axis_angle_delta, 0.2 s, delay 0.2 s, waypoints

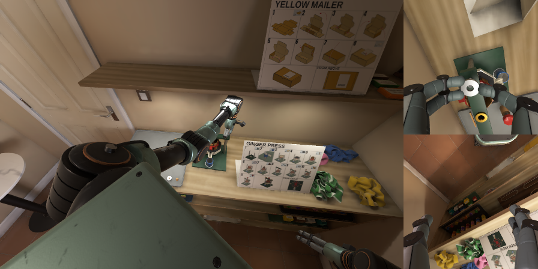R 421 -270 1035, 25 0 -97, 0 100 0, 126, tips 0 -75 146, 12 74 147, -12 74 147. L 642 309 1075, 1 1 -100, -97 -25 -1, 19, tips 0 19 129, 12 -17 130, -12 -16 131. Base. Head 41 48. Camera 113 52 1705, 50 44 -74, 66 -75 0

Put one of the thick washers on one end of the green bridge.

right position: 0.0 0.0 0.0
left position: 0.0 0.1 -1.0; gripper: 0.5; thumb: 0.0 -0.3 -0.2; index: 0.0 0.3 -0.1; middle: 0.0 0.3 -0.2
base: 0.0 0.0 0.0
head: -0.1 0.0
